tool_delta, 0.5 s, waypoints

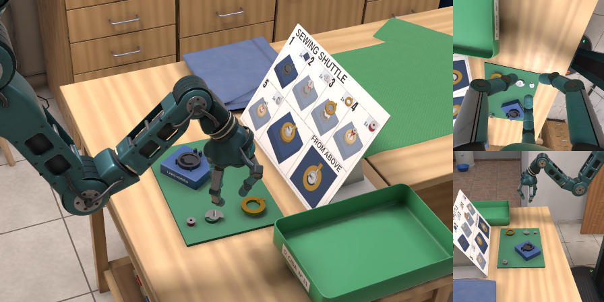R 37 1028 1129, 0 100 0, -100 0 -6, 44, tips 0 -30 153, 26 15 153, -26 15 153. Camera 1220, 2 63 77, 100 -3 0

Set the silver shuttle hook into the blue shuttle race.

R454501500500500490501i500501500m500501500
